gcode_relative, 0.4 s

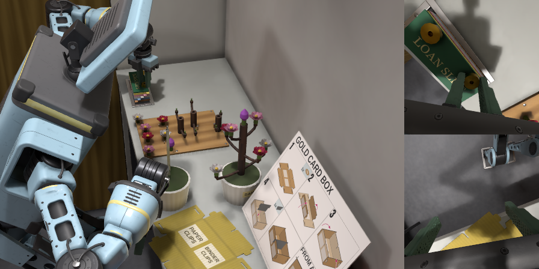R 289 -296 79, -20 0 -98, 0 100 0, 110. L 285 484 67, 0 0 -100, 77 -64 0, 24. Base. Camera 390 -1347 1183, 5 80 -60, 100 -6 0

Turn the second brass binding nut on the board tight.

T2 G91 G1 X0.0 Y0.0 Z0.0 A0.0 B0.0 C3.3 S15.5
